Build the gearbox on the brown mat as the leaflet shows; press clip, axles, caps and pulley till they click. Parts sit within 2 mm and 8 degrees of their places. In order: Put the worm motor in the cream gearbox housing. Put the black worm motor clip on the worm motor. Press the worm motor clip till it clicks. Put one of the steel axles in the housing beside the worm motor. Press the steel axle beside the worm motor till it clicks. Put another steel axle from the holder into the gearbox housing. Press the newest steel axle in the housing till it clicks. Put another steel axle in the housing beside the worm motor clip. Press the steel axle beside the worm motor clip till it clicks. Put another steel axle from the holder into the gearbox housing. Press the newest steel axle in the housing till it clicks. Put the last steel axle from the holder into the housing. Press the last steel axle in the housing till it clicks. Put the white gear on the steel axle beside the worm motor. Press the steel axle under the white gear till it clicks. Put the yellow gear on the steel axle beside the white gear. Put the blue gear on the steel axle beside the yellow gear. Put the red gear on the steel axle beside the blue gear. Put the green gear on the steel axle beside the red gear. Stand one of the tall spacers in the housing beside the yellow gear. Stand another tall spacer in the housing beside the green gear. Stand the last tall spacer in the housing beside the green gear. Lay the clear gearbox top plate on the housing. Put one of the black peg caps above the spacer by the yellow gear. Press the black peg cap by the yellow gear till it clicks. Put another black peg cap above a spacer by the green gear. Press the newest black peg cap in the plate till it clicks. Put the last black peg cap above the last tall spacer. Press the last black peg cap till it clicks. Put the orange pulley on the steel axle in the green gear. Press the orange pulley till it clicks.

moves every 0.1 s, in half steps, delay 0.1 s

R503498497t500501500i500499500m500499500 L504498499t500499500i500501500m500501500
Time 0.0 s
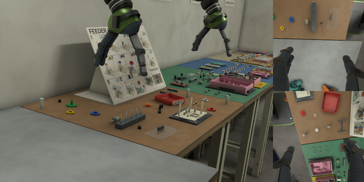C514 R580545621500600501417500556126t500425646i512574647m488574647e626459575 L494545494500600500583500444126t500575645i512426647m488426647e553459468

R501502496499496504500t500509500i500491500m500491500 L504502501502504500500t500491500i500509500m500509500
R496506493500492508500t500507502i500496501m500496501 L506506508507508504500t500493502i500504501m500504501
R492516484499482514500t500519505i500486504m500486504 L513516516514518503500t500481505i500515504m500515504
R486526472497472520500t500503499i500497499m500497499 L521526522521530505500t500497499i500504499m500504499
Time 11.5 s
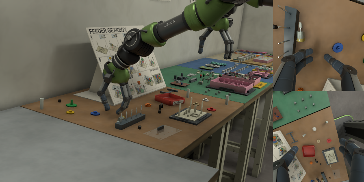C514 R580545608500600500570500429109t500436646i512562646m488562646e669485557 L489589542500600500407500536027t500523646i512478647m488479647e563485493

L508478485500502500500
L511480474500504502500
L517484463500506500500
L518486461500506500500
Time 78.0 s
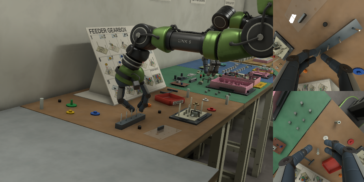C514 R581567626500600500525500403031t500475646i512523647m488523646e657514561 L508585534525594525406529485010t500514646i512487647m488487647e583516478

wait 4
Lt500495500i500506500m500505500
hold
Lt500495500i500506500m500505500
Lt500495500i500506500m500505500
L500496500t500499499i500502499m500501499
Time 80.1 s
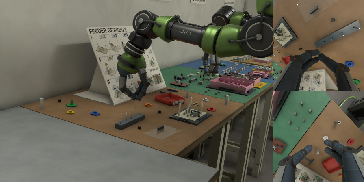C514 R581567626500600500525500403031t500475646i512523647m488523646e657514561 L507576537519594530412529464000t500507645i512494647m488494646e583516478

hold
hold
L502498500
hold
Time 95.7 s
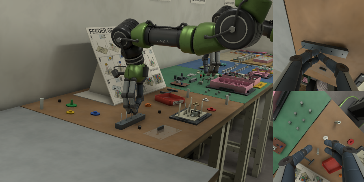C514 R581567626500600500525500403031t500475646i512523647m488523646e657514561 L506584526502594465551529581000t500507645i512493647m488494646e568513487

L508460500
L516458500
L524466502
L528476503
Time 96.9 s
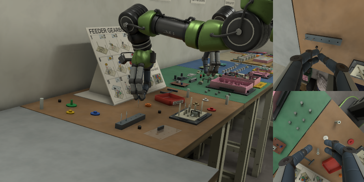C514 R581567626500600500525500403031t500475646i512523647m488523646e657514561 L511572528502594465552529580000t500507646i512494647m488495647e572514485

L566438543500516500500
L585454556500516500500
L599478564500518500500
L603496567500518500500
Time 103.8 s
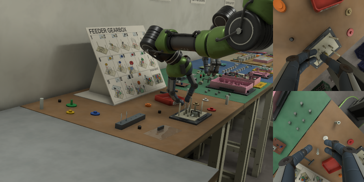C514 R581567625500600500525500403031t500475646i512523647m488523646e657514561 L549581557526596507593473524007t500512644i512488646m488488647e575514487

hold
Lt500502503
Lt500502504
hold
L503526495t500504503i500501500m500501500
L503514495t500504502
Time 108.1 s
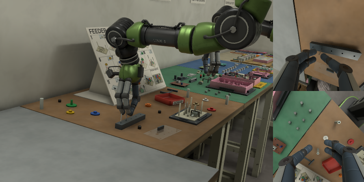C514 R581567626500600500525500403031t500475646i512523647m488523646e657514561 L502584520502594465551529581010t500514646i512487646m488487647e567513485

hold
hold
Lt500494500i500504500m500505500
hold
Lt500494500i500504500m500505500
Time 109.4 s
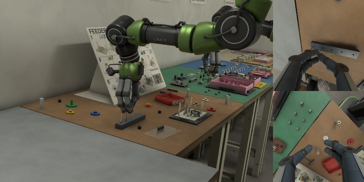C514 R581567626500600500525500403031t500475646i512523647m488523646e657514561 L502581520502594465551529581000t500506645i512492646m488495646e568513485

L508470475i500502499
L508482477i500502499
L506492483
Lt500498499
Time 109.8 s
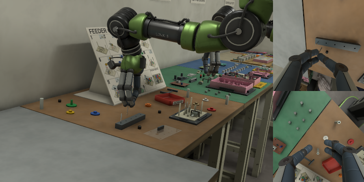C514 R581567626500600500525500403031t500475646i512523647m488523646e657514561 L503576516502594465551529581000t500506646i512492647m488495647e570514483

hold
hold
L502480500
L505458503500502500500
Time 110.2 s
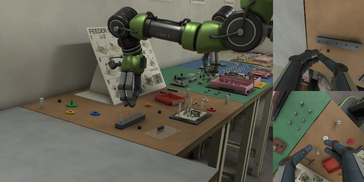C514 R581567626500600500525500403031t500475646i512523647m488523646e657514561 L503576515502594465551529581000t500506646i512492647m488495647e571514483

L516428512503504505500
L530410522506504510500
L550406539511504513500
L569416552512504511500
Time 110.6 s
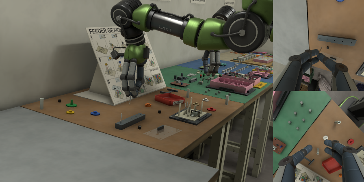C514 R581567626500600500525500403031t500475646i512523647m488523646e657514561 L505566517499594466552529580000t500506646i512492647m488495647e573514482

L586438567509508506500
L595460575504510499500
L599482582500514494500
L599496584496518491500
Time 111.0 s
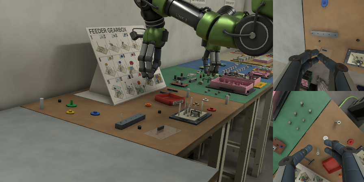C514 R581567626500600500525500403031t500475646i512523647m488523646e657514561 L517554528493596472554528580000t500506646i512492647m488495647e580515480

L599512584491520487500
L599522584487522486500
L597536582490520489500
L596546579495516495500
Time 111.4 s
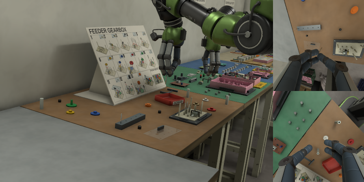C514 R581567626500600500525500403031t500475646i512523647m488523646e657514561 L534555542495595468564528572000t500506646i512492647m488495647e580515483

L591558574500514498500
L584568568500512498500
L569574554502512499500
L553574542502510499500
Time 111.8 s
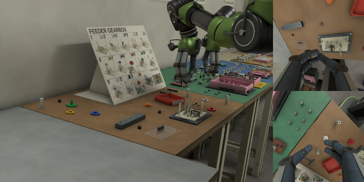C514 R581567626500600500525500403031t500475646i512523647m488523646e657514561 L549564555494594465571528565000t500506646i512492647m488495647e580515487

L534564527502508499500
L519550515
L509530506
hold
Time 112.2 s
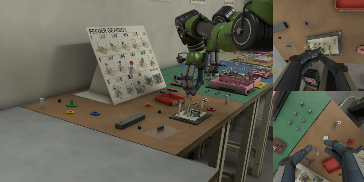C514 R581567626500600500525500403031t500475646i512523647m488523646e657514561 L556575561493594466574528561000t500506646i512492647m488495647e581514490

hold
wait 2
L500500498
L502502500
hold
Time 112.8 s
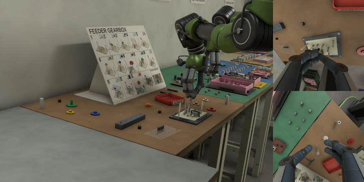C514 R581567626500600500525500403031t500475646i512523647m488523646e657514561 L557577562493594466574527561000t500506646i512492647m488495647e581514490

L502504500
L500504498
L501506496
L501506496
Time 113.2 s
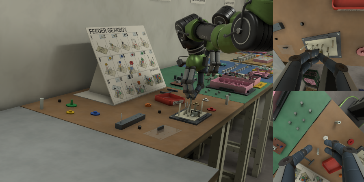C514 R581567626500600500525500403031t500475646i512523647m488523646e657514561 L557578562493594466574527561000t500506646i512492647m488495647e580514490

L503506497
hold
L502502499502502500500
L500500498
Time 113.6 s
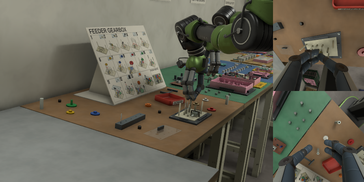C514 R581567626500600500525500403031t500475646i512523647m488523646e657514561 L557579562493594466574527561000t500506646i512492647m488495647e581514490

hold
hold
L500506498
L500512498
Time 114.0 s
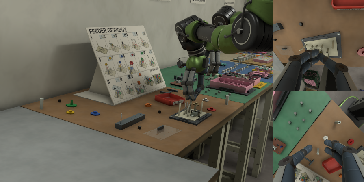C514 R581567626500600500525500403031t500475646i512523647m488523646e657514561 L557579562493594467575527561000t500506646i512492647m488495647e581514490

L500518498
L502518499
L502516499
L502512499
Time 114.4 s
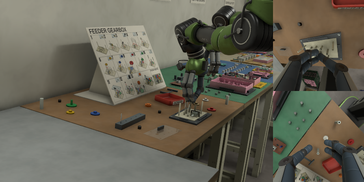C514 R581567626500600500525500403031t500475646i512523647m488523646e657514561 L557582562493594467575527561000t500506646i512492647m488495647e581514490

hold
L500502498
hold
hold
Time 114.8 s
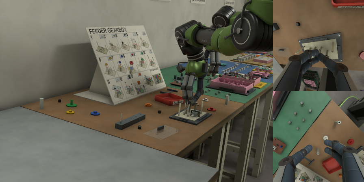C514 R581567626500600500525500403031t500475646i512523647m488523646e657514561 L557583562493594467575527561000t500505646i512492647m488495647e581514490

hold
Lt500499500
Li500501500m500501500
Lt500501500i500499500m500499500
Lt500502500i500498500m500497500
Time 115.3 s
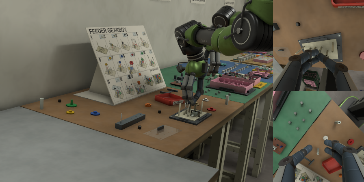C514 R581567626500600500525500403031t500475646i512523647m488523646e657514561 L557583562493594467575527561000t500506646i512492647m488495647e581514490

Lt500504500i500496500m500496500
Lt500505500i500495500m500495500
Lt500506500m500495500
Li500499500
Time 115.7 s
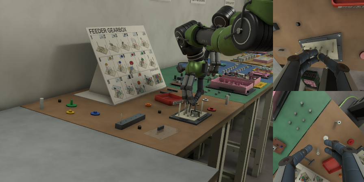C514 R581567626500600500525500403031t500475646i512523647m488523646e657514561 L557583562493594467575527561002t500509646i512489647m488491647e581514490

hold
hold
L500498498500498498500
L501492496507496498500
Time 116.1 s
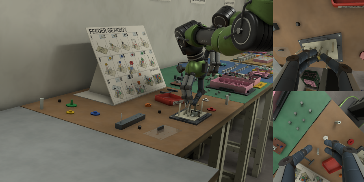C514 R581567626500600500525500403031t500475646i512523647m488523646e657514561 L557583562493594467575527561008t500513646i512488647m488488647e581514490

L499486496512492495500
L500482494518490494500
L498484491520488493500
L500486492523488491500
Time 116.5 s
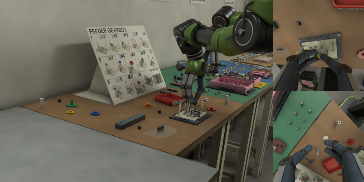C514 R581567626500600500525500403031t500475646i512523647m488523646e657514561 L557582561496596472573522565009t500513646i512488647m488488647e581515487

L499486489523488491500
L498488491523488491500
L494490492523488491500
L494492492523488491500
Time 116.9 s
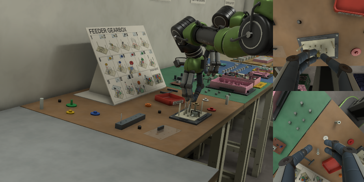C514 R581567626500600500525500403031t500475646i512523647m488523646e657514561 L556579560503599485569509572009t500513646i512488647m488488647e584515480

L494492492525488492500
L492496490525486492500
L490498491525486492500
L490502491525486492500
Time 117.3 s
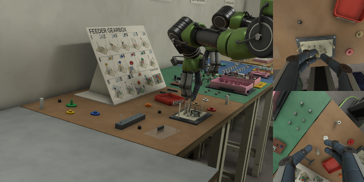C514 R581567626500600500525500403031t500475646i512523647m488523646e657514561 L555578560508600499564495577009t500513646i512488647m488488647e587516475

L490502491525486492500
L492504492525486492500
L494506492522488493500
L500508494516492496500
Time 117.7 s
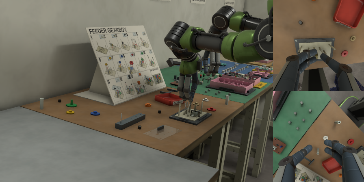C514 R581567626500600500525500403031t500475646i512523647m488523646e657514561 L553579559513598514556481580009t500513646i512488647m488488647e591515471

L501508496509496498500
L503516497
L502522499
L505530497
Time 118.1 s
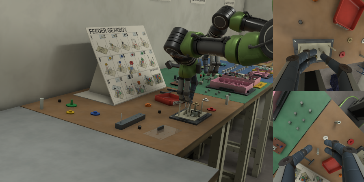C514 R581567626500600500525500403031t500475646i512523647m488523646e657514561 L553580558514597522553474581009t500513646i512488647m488488647e592515469

L505536495
L505534495
hold
hold
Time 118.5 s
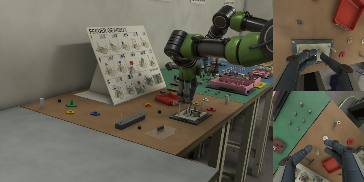C514 R582567625500600500525500403031t500475646i512523647m488523646e657514561 L553581559514596524553472580008t500512644i512488647m488488647e592515469

L504532493
Lt500502503
hold
L503524495i500499500m500499500
L503512495
